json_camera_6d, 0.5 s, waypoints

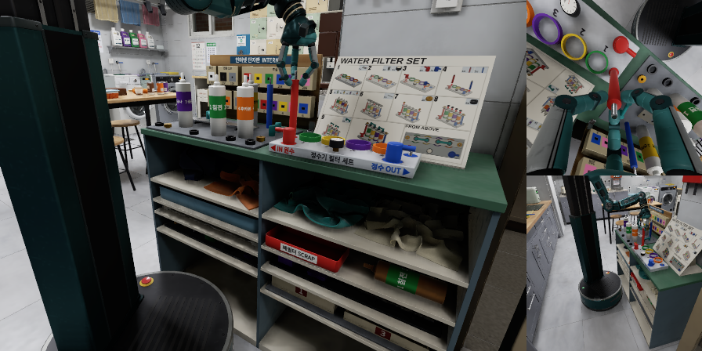R 91 -268 816, -3 94 35, -88 -19 44, 22, tips 0 -20 151, 17 10 151, -16 9 151. Base. Camera 983, 2 -94 -35
{"arm": {"position": [0.091, -0.268, 0.816], "rotation": [-0.479, 0.296, -0.826, -0.877, -0.193, 0.440], "gripper": 0.022, "thumb": [0.000, -0.020, 0.151], "index": [0.017, 0.010, 0.151], "middle": [-0.016, 0.009, 0.151]}, "base": [0.000, 0.000, 0.000]}

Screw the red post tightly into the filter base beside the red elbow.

{"arm": {"position": [0.091, -0.267, 0.815], "rotation": [-0.156, 0.345, -0.926, -0.988, -0.073, 0.140], "gripper": 0.001, "thumb": [0.000, 0.003, 0.140], "index": [-0.010, -0.006, 0.134], "middle": [0.011, -0.006, 0.133]}, "base": [0.000, 0.000, 0.000]}
